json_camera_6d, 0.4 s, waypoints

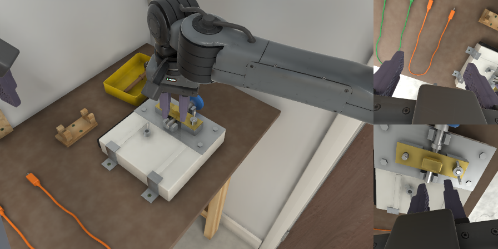R -24 -27 626, -3 66 75, 98 17 -12, 26. L -266 -4 380, -11 62 78, 44 -67 60, 94. Camera 1412, 2 -66 -75
{"right": {"position": [-0.024, -0.027, 0.626], "rotation": [0.207, -0.735, 0.646, 0.978, 0.173, -0.117], "gripper": 0.026}, "left": {"position": [-0.266, -0.004, 0.380], "rotation": [-0.889, -0.413, 0.198, 0.444, -0.669, 0.596], "gripper": 0.094}}

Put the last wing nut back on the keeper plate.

{"right": {"position": [-0.085, -0.008, 0.634], "rotation": [0.149, -0.743, 0.653, 0.989, 0.128, -0.080], "gripper": 0.026}, "left": {"position": [-0.266, -0.004, 0.380], "rotation": [-0.889, -0.413, 0.199, 0.444, -0.669, 0.596], "gripper": 0.094}}
